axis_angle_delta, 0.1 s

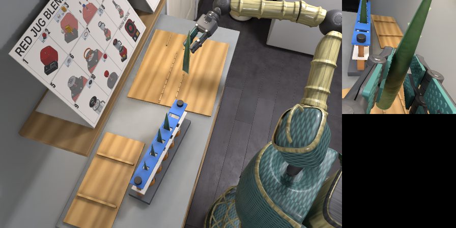R 679 -248 1157, 9 92 -38, 99 -11 -2, 26. Base. Camera 145 605 2223, 31 -41 -86, -80 -60 0

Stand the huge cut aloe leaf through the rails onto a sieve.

position: -1.6 3.6 3.3; rotation: -0.16 0.03 0.99 4.4; gripper: 2.6
base: 0.0 0.0 0.0
